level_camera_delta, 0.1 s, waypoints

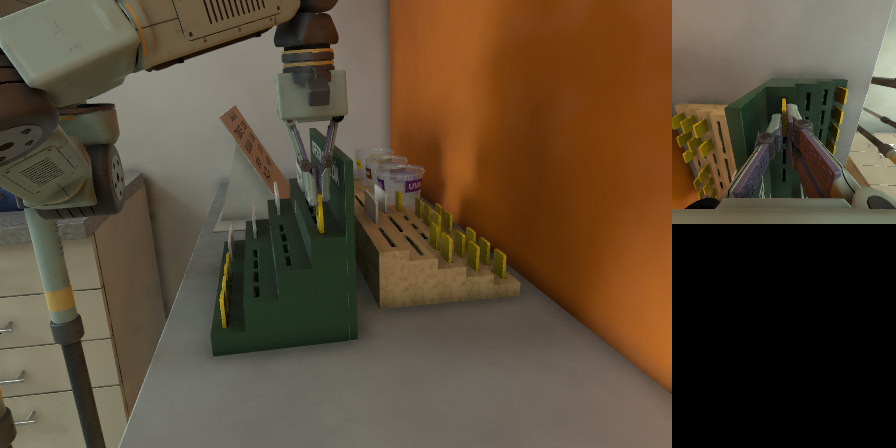R -30 150 636, 3 100 0, -99 3 -16, 4. Base. Camera 359, -1 30 95, 100 4 0

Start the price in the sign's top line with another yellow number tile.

R500506500500499500496 B499501500
